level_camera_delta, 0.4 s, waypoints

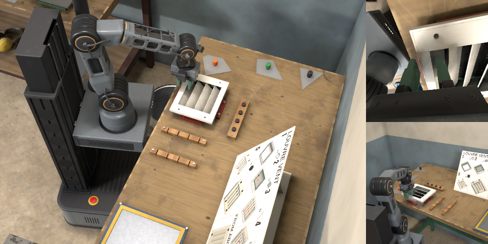R 20 1331 1125, -1 100 0, 93 1 -36, 32. Base. Camera 1386, 1 82 58, 100 -1 0

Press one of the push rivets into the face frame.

R506479498 B500500500
